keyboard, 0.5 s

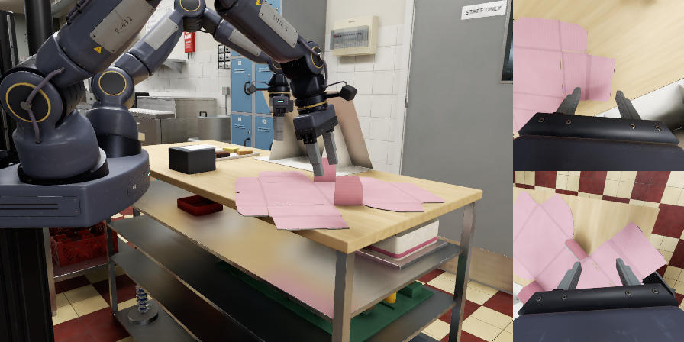R 152 156 826, 27 96 4, -54 18 -82, 65. L 69 140 1214, 0 100 -7, -6 7 100, 65. Base. Camera 1103, 0 20 98, 100 -1 0

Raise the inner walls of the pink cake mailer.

R> a45 r3 s36 i11 e54 j9 L> x1
